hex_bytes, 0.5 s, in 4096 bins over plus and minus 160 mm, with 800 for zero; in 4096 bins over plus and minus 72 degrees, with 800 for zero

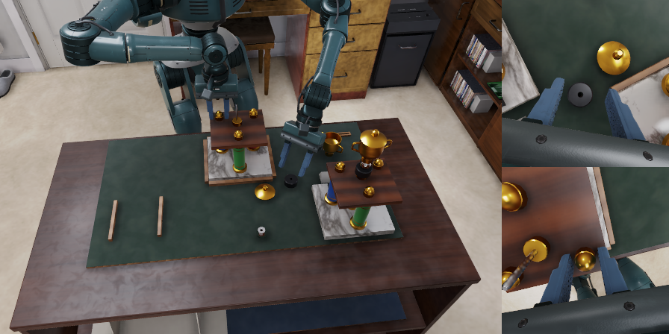R -94 750 850, -1 100 -1, -100 -1 -5, 32. L 112 846 733, -29 85 -44, -84 0 54, 53. Base. Camera 925, 0 76 66, 100 1 0

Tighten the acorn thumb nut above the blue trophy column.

8AD8475AE7F9802649B6080080080080080080085B800800800
